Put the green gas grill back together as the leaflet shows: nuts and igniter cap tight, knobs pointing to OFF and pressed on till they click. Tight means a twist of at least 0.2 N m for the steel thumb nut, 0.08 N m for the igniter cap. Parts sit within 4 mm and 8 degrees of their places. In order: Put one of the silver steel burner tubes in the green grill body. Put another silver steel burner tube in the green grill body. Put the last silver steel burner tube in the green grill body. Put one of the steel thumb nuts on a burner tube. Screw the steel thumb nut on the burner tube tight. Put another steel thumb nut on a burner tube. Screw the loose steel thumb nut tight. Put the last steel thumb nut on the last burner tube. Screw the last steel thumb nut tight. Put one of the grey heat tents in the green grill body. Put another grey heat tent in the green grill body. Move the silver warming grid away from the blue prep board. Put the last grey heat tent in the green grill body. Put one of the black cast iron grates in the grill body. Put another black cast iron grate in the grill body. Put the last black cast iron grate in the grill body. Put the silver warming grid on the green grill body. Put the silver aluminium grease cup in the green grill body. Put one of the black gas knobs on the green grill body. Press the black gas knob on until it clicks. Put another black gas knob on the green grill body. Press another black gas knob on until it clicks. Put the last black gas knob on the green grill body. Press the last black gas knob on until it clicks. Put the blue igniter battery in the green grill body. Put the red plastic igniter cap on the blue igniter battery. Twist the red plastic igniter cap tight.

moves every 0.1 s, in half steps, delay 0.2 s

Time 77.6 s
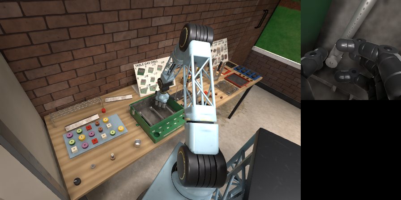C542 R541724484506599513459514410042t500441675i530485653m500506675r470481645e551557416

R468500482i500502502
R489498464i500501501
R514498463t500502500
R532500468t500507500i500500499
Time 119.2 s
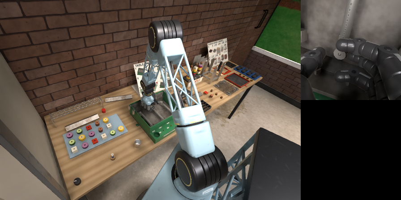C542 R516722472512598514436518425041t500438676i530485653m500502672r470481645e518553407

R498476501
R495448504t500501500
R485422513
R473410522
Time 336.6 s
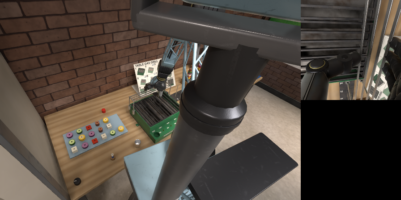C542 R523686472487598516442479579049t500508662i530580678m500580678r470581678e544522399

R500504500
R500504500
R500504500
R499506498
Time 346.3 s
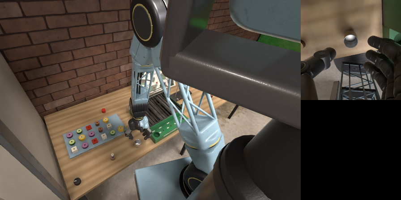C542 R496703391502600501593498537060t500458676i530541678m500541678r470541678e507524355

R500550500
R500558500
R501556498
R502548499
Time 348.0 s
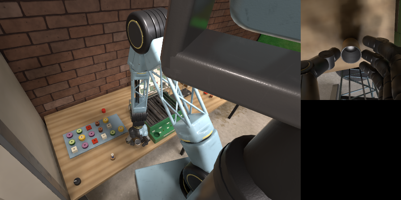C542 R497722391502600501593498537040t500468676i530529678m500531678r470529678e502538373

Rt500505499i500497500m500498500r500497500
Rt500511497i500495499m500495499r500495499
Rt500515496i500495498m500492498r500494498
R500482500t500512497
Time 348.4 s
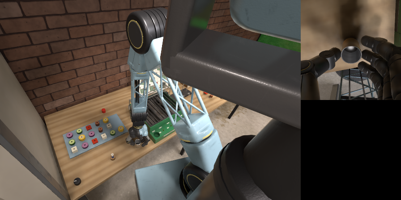C542 R497722391502600501593498537038t500469676i530527678m500531678r470527678e502538373

R500456500i500496499m500488497r500496499
R504428501m500486497
R509410504t500507498m500488497
R527402513t500506499i500500501m500489498r500500501
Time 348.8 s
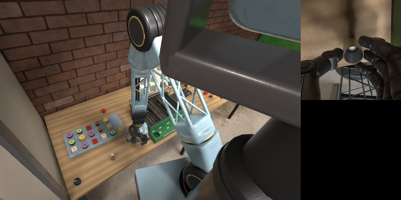C542 R497715391502600501593498537036t500474675i530522676m500533679r470521676e503534369

R545400524499502498500t500504499i500501501m500490498r500501501e557436425
R569420538499504496500t500503499i500502501m500491498r500502501e561452453
R591448548501504496500t500502499r500502500e552472487
R601486554500506494500t500502500i500503501m500493499r500503501e538494524
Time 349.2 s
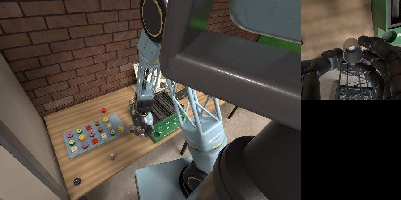C542 R504695395501600501593498536036t500473675i530522677m500533679r470521677e513520352

R601518554500506494500t500502500m500493499e526514555
R579546541501504496500i500501500m500491498r500501500
R545564526m500493499
R520562511
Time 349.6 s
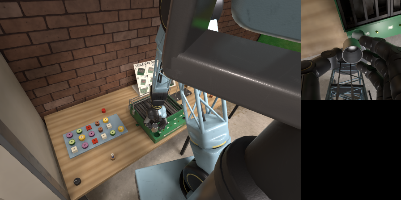C542 R525693406505600501595495532037t500471676i530524678m500532679r470524678e523518356

R507548502
R502528499
hold
hold
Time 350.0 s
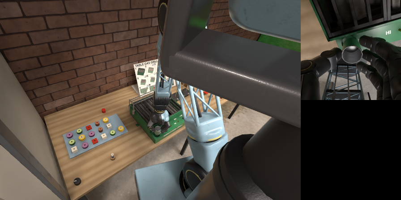C542 R529705408505600501595495532037t500471676i530524677m500531679r470524677e523525371

hold
Rt500503499i500501500
R499502498
R499506496502500499500
R499510496t500504499m500493498
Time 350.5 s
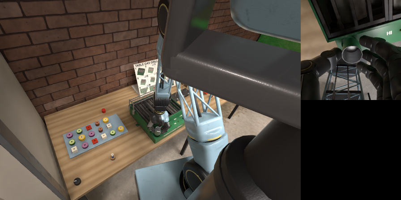C542 R529706408505600502595495532037t500471676i530524677m500531679r470524677e523526372

R497512497t500505499i500499500
R499510498
R500506500m500493498
R500504500m500494498
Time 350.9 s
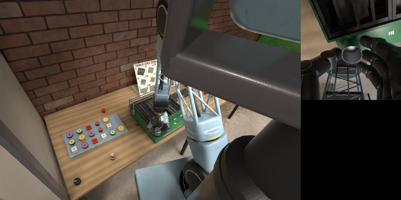C542 R528708407506600503595494532037t500471676i530525677m500531679r470524677e522528373

R500504500
R500504500
R500504500
R500506500
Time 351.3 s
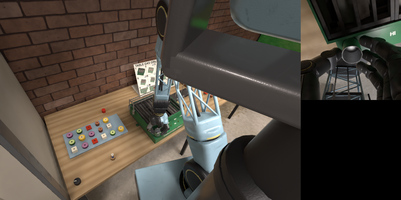C542 R528709407506600503595494532037t500471676i530524677m500531678r470524677e522529375

R500510500
R500512500
R500510500
R500510500
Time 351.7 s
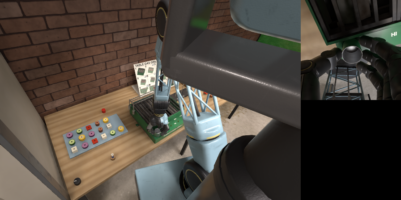C542 R528711407505600503595494532037t500471676i530524677m500532678r470524677e522530376

R500510500
R500512500
R502512499
R502512499
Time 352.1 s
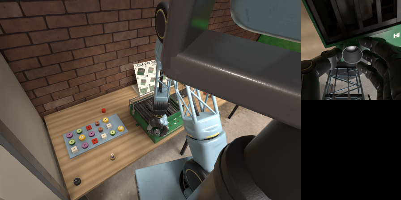C542 R528713407506600503595494532037t500471676i530524677m500532678r470524677e522532378

R500510500
R500508500
R500506500
R500500500
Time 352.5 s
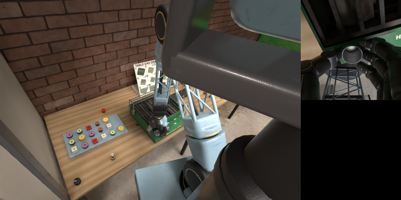C542 R528716407505600502595494532037t500471676i530524677m500532678r470524677e522534381

hold
hold
hold
hold
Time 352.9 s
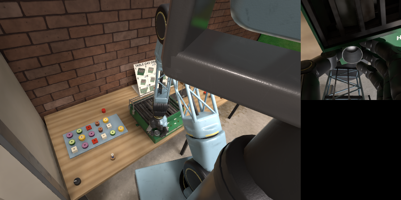C542 R528716407505600502595494532037t500472676i530524677m500532678r470524677e522534381

hold
R502500499t500503499m500495499
Rt500501500m500498500
Rt500499500m500501500
Ri500501500r500501500
Rt500499500i500502500m500501500r500502500
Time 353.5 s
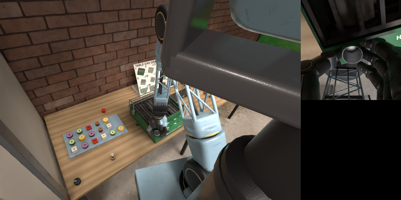C542 R528716407505600503595494532038t500471676i530524677m500532679r470524677e522534381

Rt500498500r500502500
Rt500496500i500504500m500503500r500504500
Rt500490499i500509500m500506499r500508500
Rt500490499r500508500
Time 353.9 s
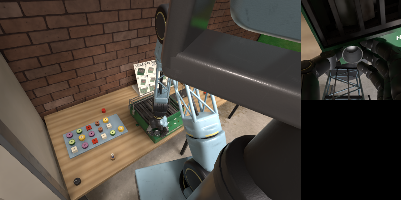C542 R528716407505600503595494532041t500470676i530526677m500534679r470526677e522534381

Rt500493500m500502500r500506501
R500494500t500499500m500499500
R500474500m500497500
R500458500i500501501m500497500
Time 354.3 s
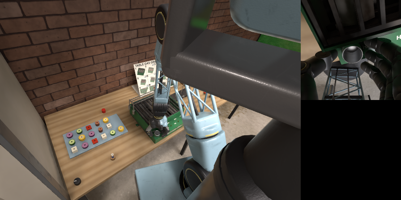C542 R528716407505600503595494532055t500461676i530534677m500539678r470534678e522534381

R499468498m500497500
Rt500501500
Rm500499500
hold
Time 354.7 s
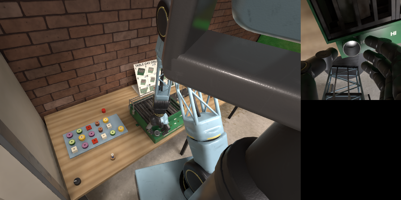C542 R528709407505600503595494532050t500462676i530535678m500536678r470535678e522529375

R500494500t500501500i500499500m500499500r500499500
R501472502t500502500i500498500r500498500
R502446508t500505499i500496499m500497499r500497499
R506428527500498500500t500501500i500499500m500499500r500499500
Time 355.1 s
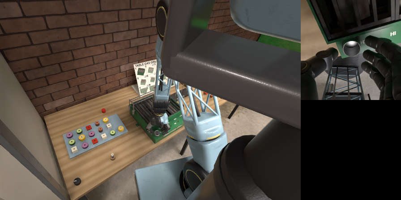C542 R528709407505600502595494532049t500463676i530535678m500535678r470534678e522529375

R512424555500494500500i500501500r500501500
R519434586498490501500m500501500
R525448607498486501500
R529464619498486501500
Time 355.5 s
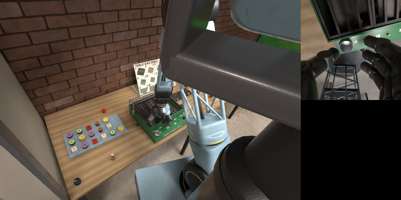C542 R530693415505600503594494535046t500464675i530533678m500534678r470533678e525521364

R529474621500486500500
R528480623500486500500
R528482623500486500500
R528484623501486502500
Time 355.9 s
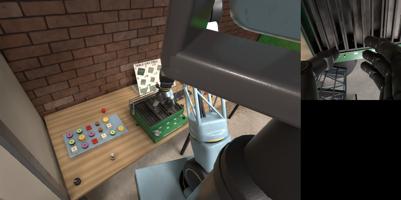C542 R536686440504600502589495545046t500464675i530534678m500534678r470534678e530522369

R529482621501484502500
R529482621501484502500
R527482621502486501500
R528484623502486499500
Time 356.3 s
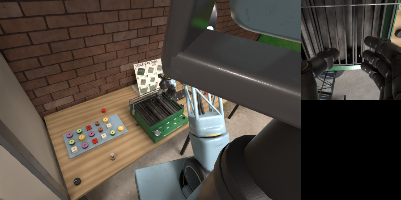C542 R542682467503600501584497555046t500464675i530534678m500534678r470534678e534530382

R530482623500486500500
R527482621501486502500
R527486621501486502500
R529492619502486501500
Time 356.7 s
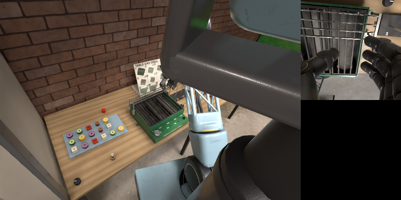C542 R548678493503600501577497563047t500464675i530534678m500534678r470534678e539542396

R527504615502486501500
R522526604501488502500e555594565
R518546591501488502500e562602563
R519572573502492501500e547604555
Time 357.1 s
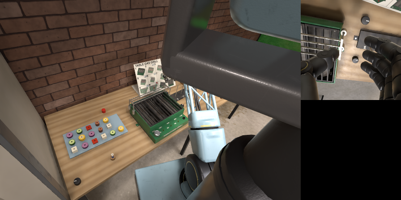C542 R554677518502600501570498571047t500464675i530534678m500534678r470534678e546559410

R512596555502494499500e526604545
R505606532
R500598515
R501578502504500501500
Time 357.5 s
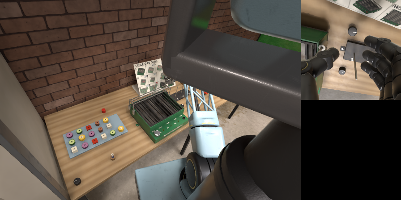C542 R557694533502600500566499575047t500464675i530534678m500534678r470534678e556582423

R498554501
R499534498
hold
hold
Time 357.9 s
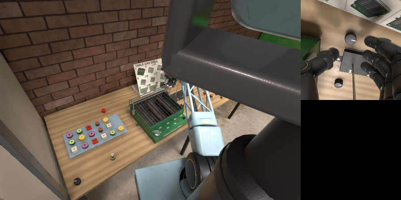C542 R558709534501600501566498575047t500464675i530534678m500534678r470534678e556594427

hold
hold
R498520501500506500500
R496540501500514500500
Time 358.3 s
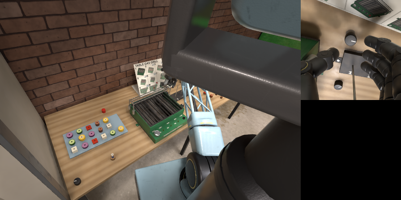C542 R558710534501600501566498575047t500464675i530534678m500534678r470534678e556594427

R496558501500514500500
R497560503500512500500
R498554501
R498546501
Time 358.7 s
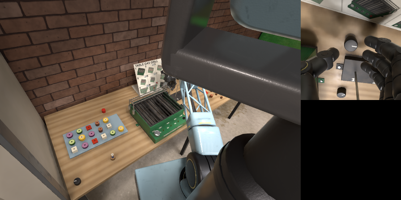C542 R557719534501600501572498569047t500464675i530534678m500534678r470534678e555599428

R500534500
R500524500
R500512500
hold
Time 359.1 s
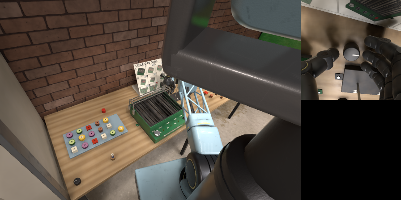C542 R557728534502600501573498568047t500464675i530534678m500534678r470534678e555608429

hold
Rt500501500i500498500m500499500r500498500
Rt500504500i500495500m500495500r500495500
Rt500508500i500491500m500492500r500492500
Rt500510500i500495500m500490500r500495500
Rt500504500i500495500m500496500r500495500
